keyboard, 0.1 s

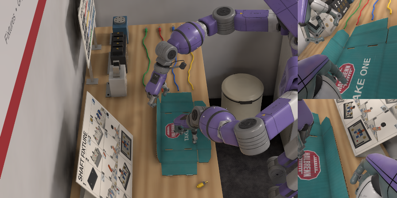R -39 1423 1499, 10 99 12, -65 16 -75, 31, tips 15 15 108, 16 79 109, 6 44 74, -10 40 66. L 61 1473 1346, 0 100 0, 68 0 -74, 50, tips 15 -2 124, 15 -92 126, 6 -43 75, -10 -41 66. Base. Camera 1498, -4 68 73, 100 6 0

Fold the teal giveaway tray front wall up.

R> d13 r2 s1 e3 j1 L> a12 w1 e2 x1
